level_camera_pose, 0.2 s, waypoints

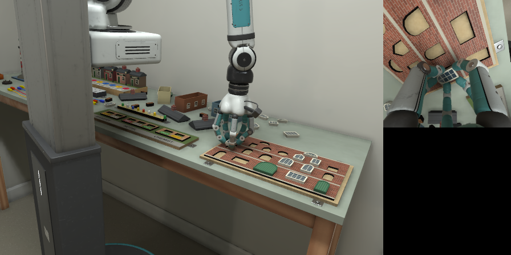R 149 356 871, 0 100 0, -88 0 47, 32, tips 0 -21 146, 29 -9 147, 16 22 146, -14 19 147, -29 -10 146. Base. Camera 1244, 2 35 94, 100 -6 0
R537589468500600500412500547032t500500500i500500500m500500500r500500500l500500500 B500500500

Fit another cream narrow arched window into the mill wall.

R537591468500600500413500549029t500501500i499500500m500499500r500499500l501501500
